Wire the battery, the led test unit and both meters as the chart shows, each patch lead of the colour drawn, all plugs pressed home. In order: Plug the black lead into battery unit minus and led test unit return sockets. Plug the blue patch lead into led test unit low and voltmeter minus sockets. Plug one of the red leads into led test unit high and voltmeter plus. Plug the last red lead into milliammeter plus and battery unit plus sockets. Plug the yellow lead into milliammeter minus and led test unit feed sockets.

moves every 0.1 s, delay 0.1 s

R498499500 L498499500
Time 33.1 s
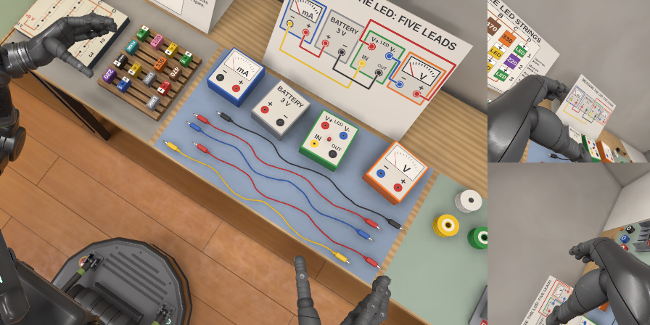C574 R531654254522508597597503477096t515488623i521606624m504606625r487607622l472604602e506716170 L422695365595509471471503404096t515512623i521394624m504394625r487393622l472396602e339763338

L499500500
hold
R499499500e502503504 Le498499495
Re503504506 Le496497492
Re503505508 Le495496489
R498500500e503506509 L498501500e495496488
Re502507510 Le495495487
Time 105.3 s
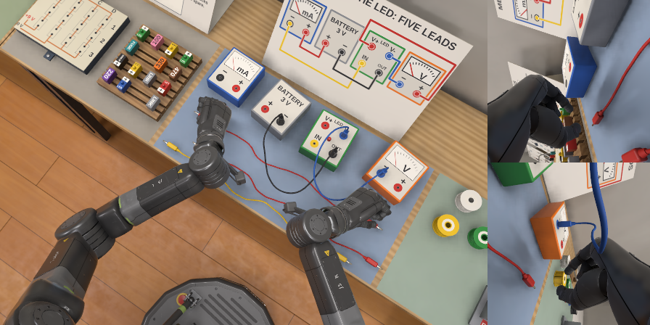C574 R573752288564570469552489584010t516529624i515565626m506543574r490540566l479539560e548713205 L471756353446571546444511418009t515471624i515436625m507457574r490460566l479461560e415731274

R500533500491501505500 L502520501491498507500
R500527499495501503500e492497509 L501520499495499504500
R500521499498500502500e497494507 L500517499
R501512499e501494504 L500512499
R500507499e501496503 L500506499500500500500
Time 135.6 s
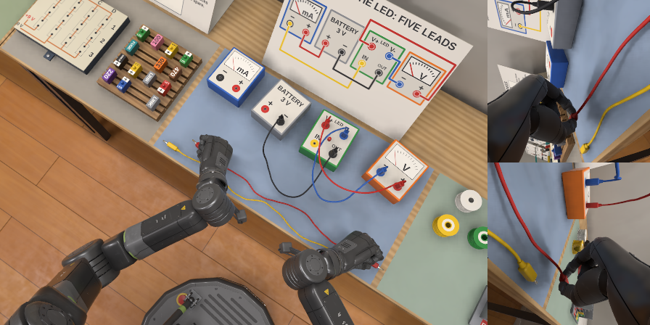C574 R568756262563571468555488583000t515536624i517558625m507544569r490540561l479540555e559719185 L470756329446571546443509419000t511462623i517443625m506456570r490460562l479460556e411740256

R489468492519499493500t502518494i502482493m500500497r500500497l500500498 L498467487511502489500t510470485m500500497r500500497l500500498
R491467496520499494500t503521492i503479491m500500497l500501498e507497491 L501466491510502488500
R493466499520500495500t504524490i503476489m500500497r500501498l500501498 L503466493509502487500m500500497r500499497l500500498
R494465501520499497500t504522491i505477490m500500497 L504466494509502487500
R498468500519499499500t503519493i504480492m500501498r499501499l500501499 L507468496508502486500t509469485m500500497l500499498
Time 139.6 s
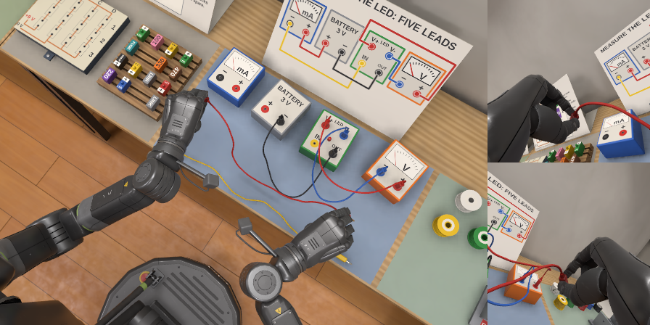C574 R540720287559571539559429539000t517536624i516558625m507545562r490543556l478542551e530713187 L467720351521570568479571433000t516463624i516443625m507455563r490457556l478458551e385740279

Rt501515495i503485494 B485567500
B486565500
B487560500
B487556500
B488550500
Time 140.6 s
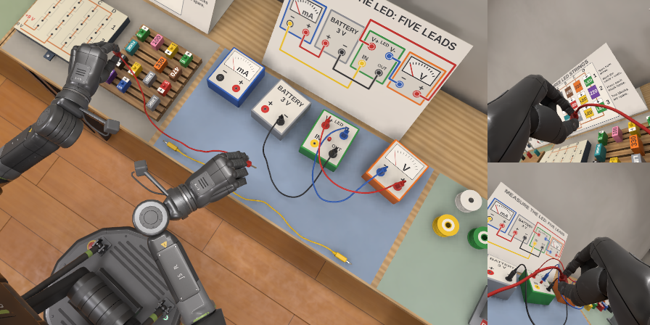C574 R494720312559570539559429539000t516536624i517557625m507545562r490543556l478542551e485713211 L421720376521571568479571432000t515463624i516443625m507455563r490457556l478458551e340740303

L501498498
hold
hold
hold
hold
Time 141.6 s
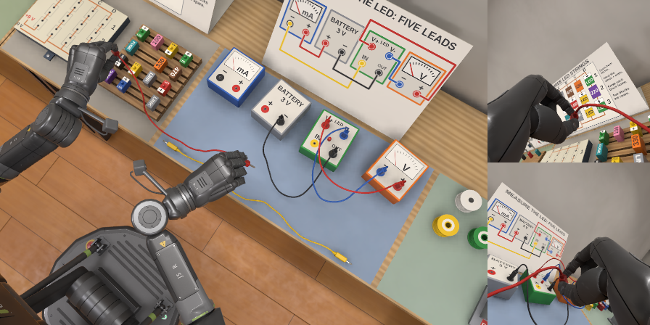C574 R495720312559571540559429539000t516536624i517557625m507545562r490543556l478542551e484713211 L422720376521571568480571432000t515463624i516443625m507455563r490457556l478458551e340740304

R512498504506497505500 L516503499496502491500e505497507
R517497506509495508500 L524505498494502488500e510497505
R522497508511494510500 L531507497492502485500e514495508
R525497510512493512500 L535508497490503484500e514493513
R527497510511493514500 L536509497489503484500e513490519
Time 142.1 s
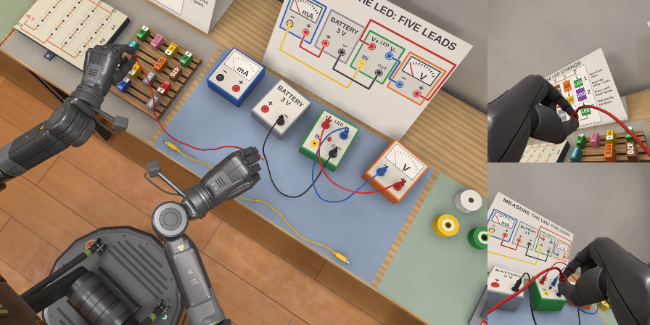C574 R503720316545571554566433534000t516536624i517557625m507545562r490543556l478542551e487710206 L435724374538571559492566425000t515463624i516443625m507455563r490457556l478458551e345738308

R527495511510492515500t502517494i502484494 L535508498487503485500e515489519
R526495511509492516500t502520492i502481492 L534508498486503486500e518489515
R527495511508492516500t503523490i503478490 L535508498485503487500e519488515
R527496511506493517500t503526488i505475488 L536508498484503488500e520485518
R527496511504493517500t504529487i506472486 L536508498483503489500e520482521
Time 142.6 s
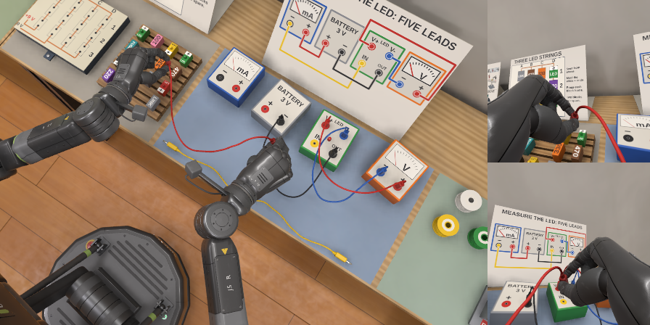C574 R516718323518571568578448534000t516537624i516557625m507545562r490543556l478542551e491704203 L454728373557572540501547412000t515463624i516443625m507455563r490457556l478458551e353732316

R526496512502492518500t504531485i506469483 L535508499482503491500e522482517
R526495512501492518500 L535508499482503492500e526484509
R526495512500493518500 L536508498481503494500e531486502
R526496512498493518500 L535508498482502495500e532486500
R526495511496493517500e510467522 L531509499484502497500
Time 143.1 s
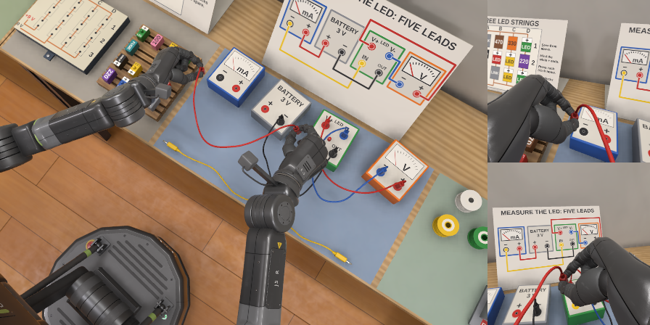C574 R528718329487571569585473545000t516537624i516557625m507545562r490543556l478542551e497691208 L472733372567572515502518402000t515463624i516443625m507455563r490457556l478458551e366724320

R525494511496494515500e505475526 L526511499486502498500
R521495511495494514500 L518514499489502499500
R519495511495494513500t503528487i505472486 L510517499493501499500
R514495509495495510500t503525489i505475488 L504516500
R508496506497497507500t502520492i503479491r500501499 L501513500499500500500
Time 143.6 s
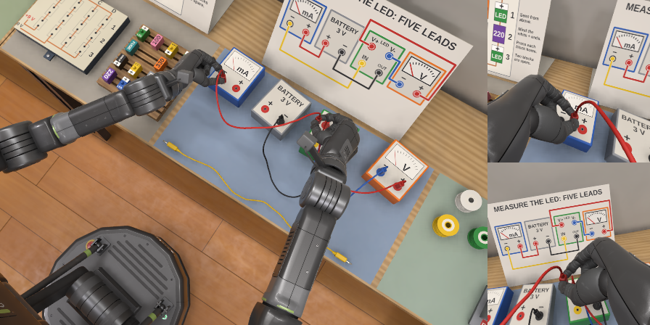C574 R539716334464571561584496554000t516537624i516557625m507545562r490543556l478542551e497683222 L482741371569572501500502400000t515463624i516443625m507455563r490457556l478458551e374721319

R503498503498498504500t501514495i502485494 L499507500
hold
R498499500t505513496
Rt506514495
hold
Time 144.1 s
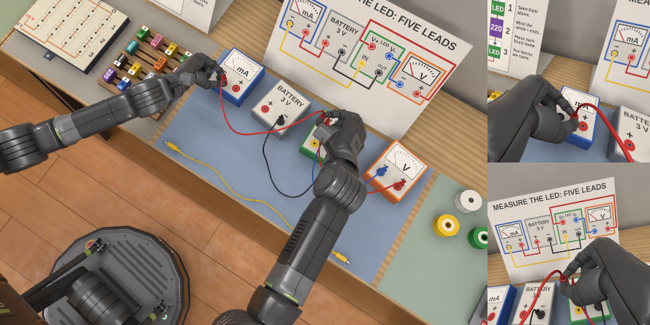C574 R539715335460571559583500556000t515536624i516557625m507545562r490543555l478542551e496682226 L482743371569572501500502400000t515463624i516443625m507455563r490457556l478458551e374721319

Ri503486495
hold
hold
hold
hold
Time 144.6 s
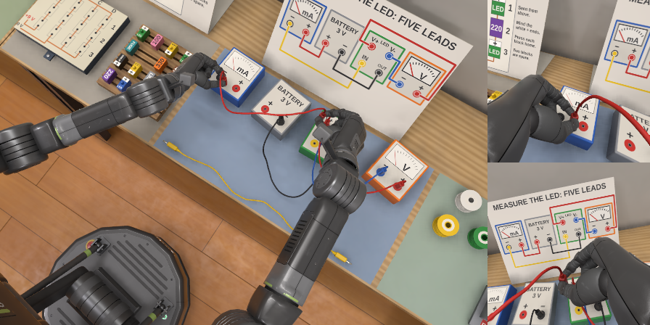C574 R539715335461571559583500556000t516536624i518558626m507545562r490543555l478542551e496682226 L482743371569572501500502400000t515463624i516443625m507455563r490457556l478458551e374721319

hold
hold
hold
hold
hold
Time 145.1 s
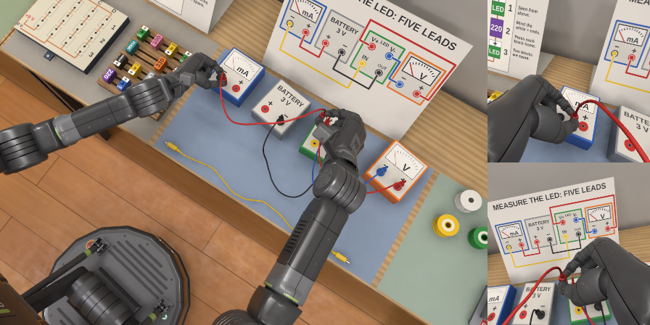C574 R539715335461571559583500556000t516536624i518558626m507545562r490543555l478542551e496682226 L482743371569572501500502400000t515463624i516443625m507455563r490457556l478458551e374721319

hold
hold
hold
hold
hold
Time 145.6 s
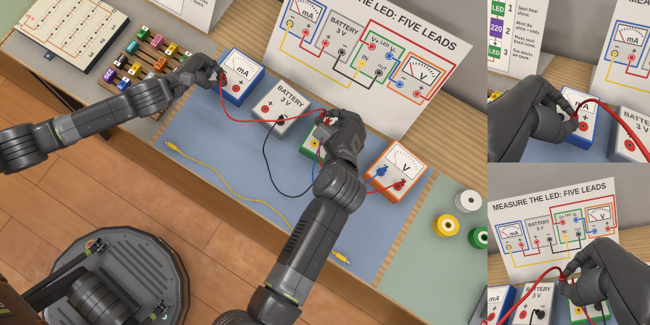C574 R539715335461571559583500556000t516536624i518558626m507545562r490543555l478542551e496682226 L482743371569572501500502400000t515463624i516443625m507455563r490457556l478458551e374721319

hold
L502498499
L506498499
L512498498500500501500
L514499498
L513498498501500501500
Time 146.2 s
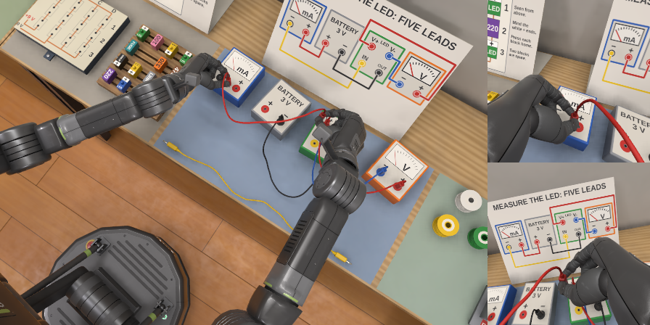C574 R539715335461571559583500556000t516536624i518558626m507545562r490543555l478542551e496682226 L486743371568573501500502400000t515463624i516443625m507455563r490457556l478458551e379718318

L509499499501500501500e510489503
L505500500e505490506
L500502501e502493506
L498504501e500497503
L497504501
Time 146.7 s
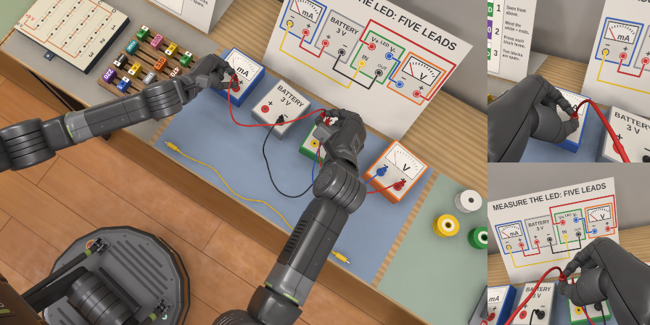C574 R539715335461571559583500556000t516536624i518558626m507545562r490543555l478542551e496682226 L489744371568574502500503400000t515463624i516443625m507455563r490457556l478458551e381715320

L497504501
L498504501
L498504501
L499504500
hold
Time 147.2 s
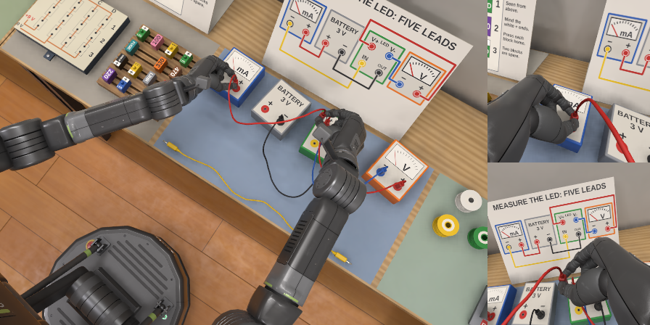C574 R539715335461571559583500556000t516536624i518558626m507545562r490543555l478542551e496682226 L489746371568574502500503400000t516463624i516443625m507455563r490457556l478458551e380715320

hold
hold
L498503499
L498506499
L498509499
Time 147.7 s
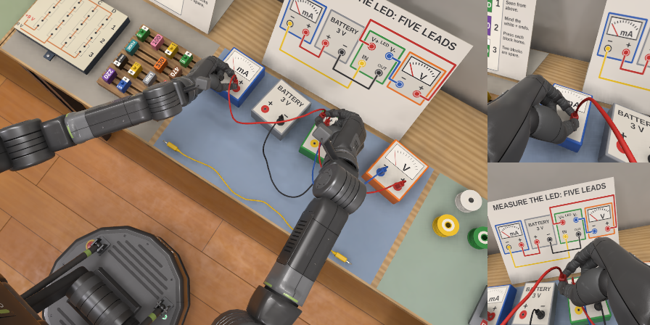C574 R539715335461571559583500556000t516536624i518558626m507545562r490543555l478542551e496682226 L488747371568573502500503400000t516463624i516443625m507455563r490457556l478458551e380715320

L498511499501500500500
L498510499503500500500
L497513498503500501500
L497514498502500501500
L497515499501499501500
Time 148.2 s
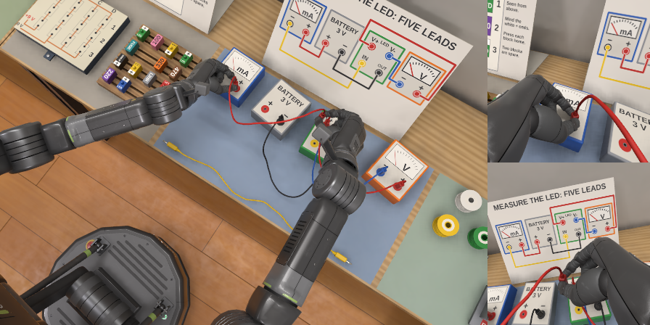C574 R539715335461571559583500556000t516536624i518558626m507545562r490543555l478542551e496682227 L488749371569572505499507400000t517463624i516443625m507455563r490457556l478458551e380717318

L497516499501499502500
L497516499
L497514498500500502500
L497514499500500502500e499501501
L497514499e499500502
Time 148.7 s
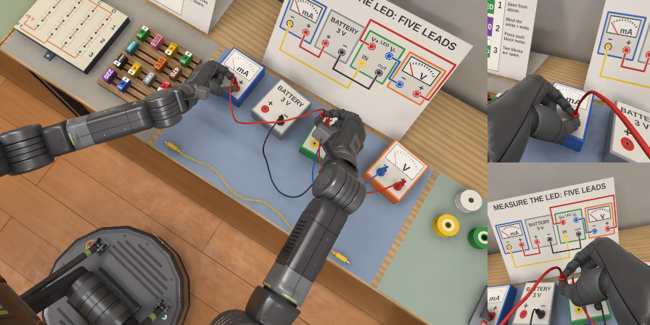C574 R539715335461571559583500556000t516536624i518558626m507545562r490543555l478542551e496682227 L488750371569572507500510400000t519462623i516443625m507455563r490457556l478458551e380717318

L497514499e499500501
hold
hold
L498509500497499502500t500477490i505524489
L499505501495499502500t499492497i501509497
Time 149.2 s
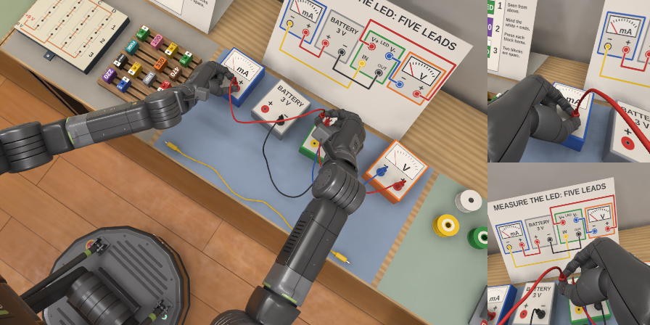C574 R539715335461571559583500556000t516536624i518558626m507545562r490543555l478542551e496682227 L488750371569572507500509400000t519462623i516442625m507455563r490457556l478458551e380717319

L499501501494500502500t500501500i500499500
L500497501495500501500t500501500i500499500
Rt504515495i501485494 Lt500502500i500499500
L499495500t500502500i500499500
Lt500504500i500496500m500500502r500501501l500501501
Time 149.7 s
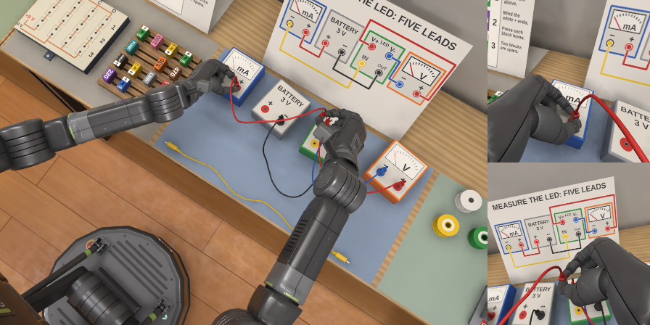C574 R540715335460571559583500556000t518536624i516558625m507545562r490543555l478542551e496682226 L489750371568574502500503400003t519466624i516439626m507455563r490457556l478458551e381715320

Lt498504501i500496500m500500504r500500503l500500503
Rt501515495 L498498500499500500500t497504501m500500505r500501504l500501504
Lt497502500i499499500m500503505r500504505l501502506
Lt498501500m500502505r500502506l501502504
Lm500500505l500500502
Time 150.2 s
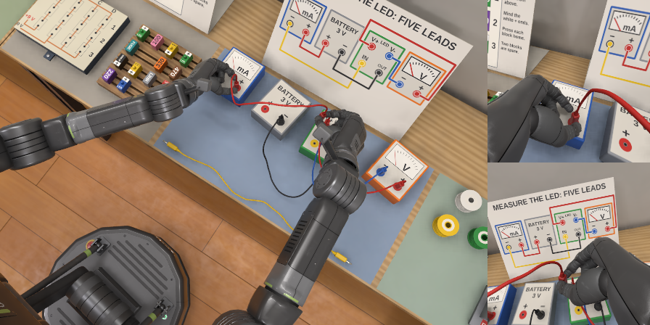C574 R540715335461571559583500556000t518536624i516557625m507545562r490543555l478542551e496682226 L489750371568574502500502400009t516470624i515435625m507458570r490460563l478460557e380715320

Rt500515495 Lr500499503l500500502
R496496500500502499500 L497497499t499500500r500500502
R493494502500505499500 L495495499m499500501
R487490505500509500500 L490488500l501501501
R480487508500514500500 L484480500
